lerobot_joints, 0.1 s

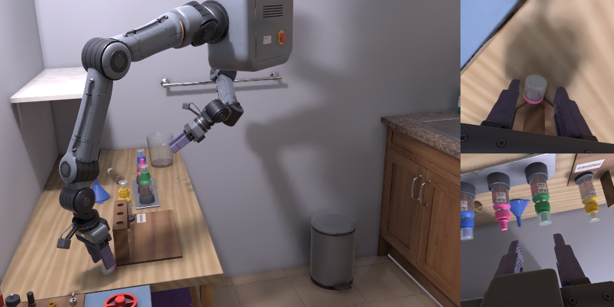R joints 51 5 -135 111 63 -63 -141, 252 141 206, 57 58 -58, -71 71 1, 44. L joints 38 83 -123 69 -7 29 -5, 94 651 43, -3 -24 -97, 99 -12 0, 46. Torso joints 657. Base. Camera -843 1400 717, 53 -79 -31, -84 -55 -3
{"right_j1.pos": 50.6, "right_j2.pos": 5.1, "right_j3.pos": -135.0, "right_j4.pos": 111.5, "right_j5.pos": 62.6, "right_j6.pos": -63.3, "right_j7.pos": -140.7, "right_grip.pos": 47, "left_j1.pos": 38.4, "left_j2.pos": 82.8, "left_j3.pos": -123.4, "left_j4.pos": 69.4, "left_j5.pos": -6.6, "left_j6.pos": 28.7, "left_j7.pos": -4.9, "left_grip.pos": 49, "t1.pos": 657.1, "forward.pos": 0.0, "left.pos": 0.0, "turn_left.pos": 0.0}

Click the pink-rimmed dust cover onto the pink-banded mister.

{"right_j1.pos": 46.4, "right_j2.pos": 7.4, "right_j3.pos": -136.5, "right_j4.pos": 114.3, "right_j5.pos": 74.2, "right_j6.pos": -60.2, "right_j7.pos": -153.6, "right_grip.pos": 47, "left_j1.pos": 33.5, "left_j2.pos": 79.5, "left_j3.pos": -121.2, "left_j4.pos": 66.4, "left_j5.pos": -3.3, "left_j6.pos": 28.7, "left_j7.pos": -2.5, "left_grip.pos": 49, "t1.pos": 656.7, "forward.pos": 0.0, "left.pos": -0.1, "turn_left.pos": 0.0}
